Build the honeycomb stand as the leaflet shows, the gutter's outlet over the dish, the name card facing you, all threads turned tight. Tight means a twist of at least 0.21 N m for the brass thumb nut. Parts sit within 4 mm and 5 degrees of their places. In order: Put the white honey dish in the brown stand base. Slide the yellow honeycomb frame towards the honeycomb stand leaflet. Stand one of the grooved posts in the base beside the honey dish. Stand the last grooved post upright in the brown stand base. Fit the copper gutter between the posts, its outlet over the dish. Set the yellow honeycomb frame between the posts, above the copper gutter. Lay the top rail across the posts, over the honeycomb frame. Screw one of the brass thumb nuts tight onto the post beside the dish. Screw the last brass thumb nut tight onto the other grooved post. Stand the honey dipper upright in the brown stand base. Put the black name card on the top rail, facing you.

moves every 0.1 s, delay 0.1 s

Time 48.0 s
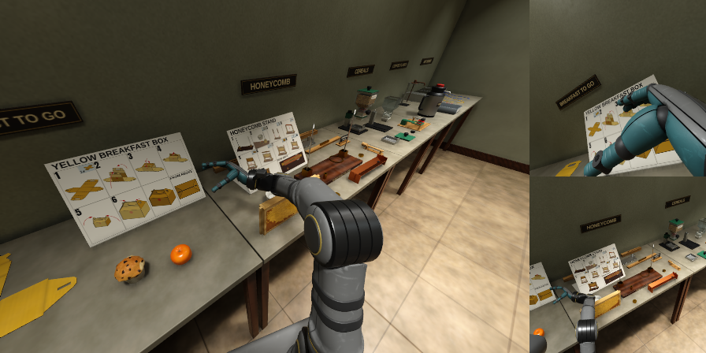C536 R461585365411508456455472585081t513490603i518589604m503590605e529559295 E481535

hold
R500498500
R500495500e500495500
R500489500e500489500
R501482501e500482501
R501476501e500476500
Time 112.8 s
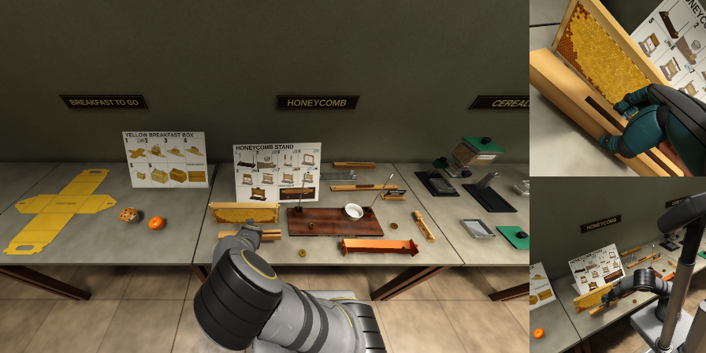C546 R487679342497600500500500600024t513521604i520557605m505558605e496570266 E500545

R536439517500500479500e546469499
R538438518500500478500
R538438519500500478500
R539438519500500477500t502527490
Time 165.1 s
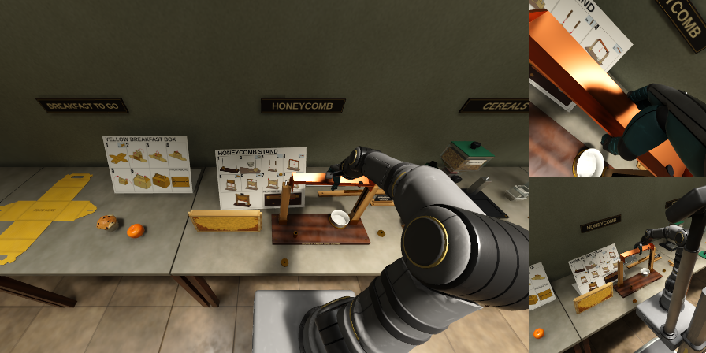C546 R563631366497600493504508600021t512523602i519563604m505551602e555553271 E500545

R500507501
hold
hold
R500500500
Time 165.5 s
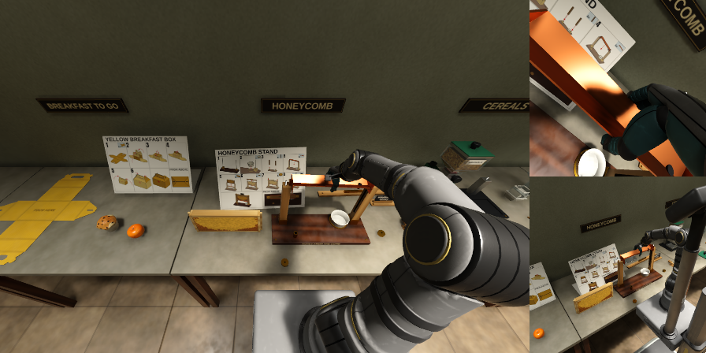C546 R563633366497600493504508600021t512523602i519563604m505551602e556554272 E500545

hold
hold
R500507500t505530487i498484497m500490497
R500516500
R500527500
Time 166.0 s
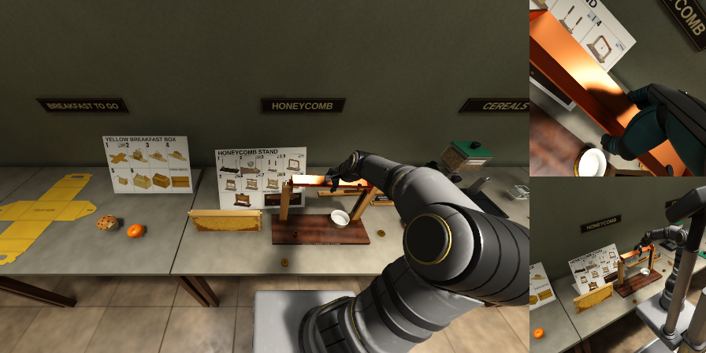C546 R563634366497600492503508600021t513523602i519563604m506551602e557554272 E500545

R501535500
R500540500
R500543500
R500543501
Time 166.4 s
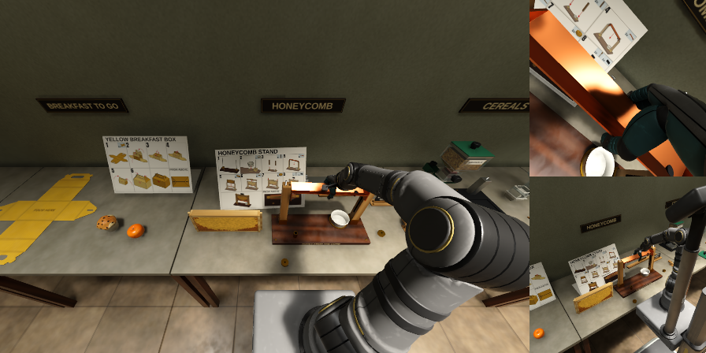C546 R563645366497600492504508600020t513524602i519562603m506551603e560556275 E500545

R500543500
R500543500501500500500
R500543500
R500542500
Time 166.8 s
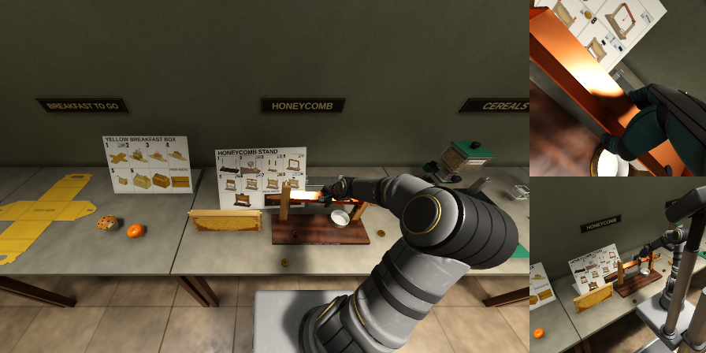C546 R563659366497600493503507600020t513524602i519562603m506551603e564559282 E500545

R500540500
R500533500t503529489i499486498
R500525500
R501517500
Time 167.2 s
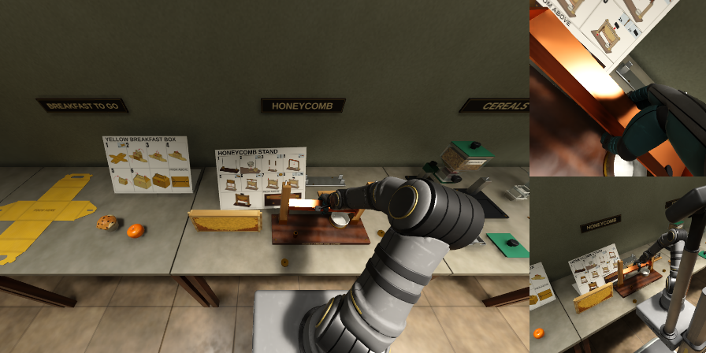C546 R563671366497600493503507600020t513524602i519562603m506551603e564564290 E500545

R501511500
R500507500
R500503500
hold
